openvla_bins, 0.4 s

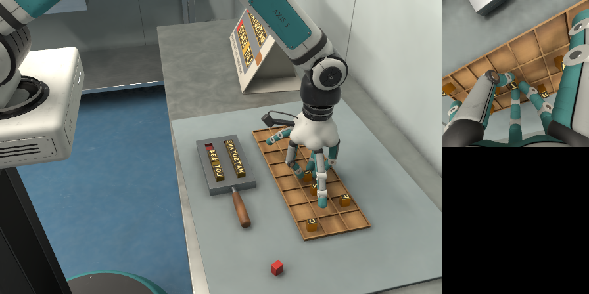R 193 52 930, 0 80 60, 93 -22 30, 16, tips 0 -17 147, 112 -37 129, 8 11 147, -10 14 148, -112 -36 129. Base. Camera 656, -4 -79 -61

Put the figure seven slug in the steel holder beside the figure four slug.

127 119 121 128 128 128 18 128 129 127 126 129 130 129 129 127 129 127 127 131 129 130 128 128 128
